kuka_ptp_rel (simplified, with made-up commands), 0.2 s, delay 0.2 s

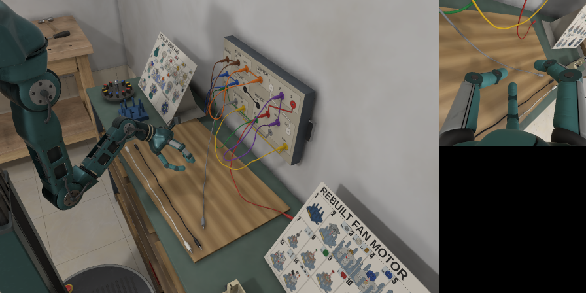R joints -24 -9 126 -23 -65 134, 459 4 956, 52 -61 -60, -69 -71 13, 45, tips 0 -20 152, 44 26 152, -19 11 153. Torso joints 724. Base. Camera 121 -834 1766, 38 67 -63, 88 -48 2

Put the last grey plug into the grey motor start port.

PTP_REL {A1 6.12, A2 1.09, A3 0.97, A4 5.78, A5 -3.34, A6 1.15}
GRIP(45.0)
